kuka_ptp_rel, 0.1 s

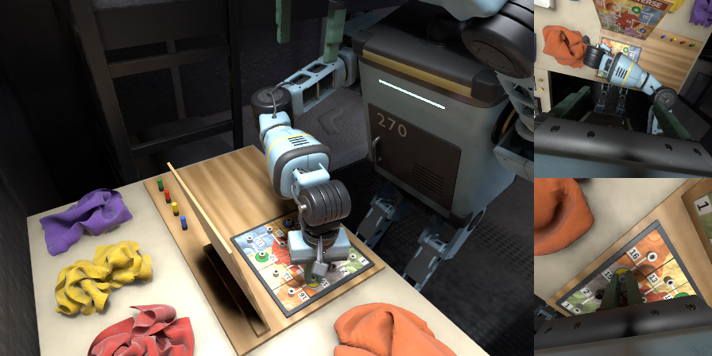R joints 100 -4 -92 74 80 -86 15, 460 98 35, 0 0 -100, 89 -45 0, 12. L joints 149 0 -82 58 121 -115 68, 432 -19 479, 0 0 -100, 0 -100 0, 110. Torso joints 455. Base. Camera 786 416 637, -43 -67 -61, -84 54 1

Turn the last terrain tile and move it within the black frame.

R: GRIP(28.2)
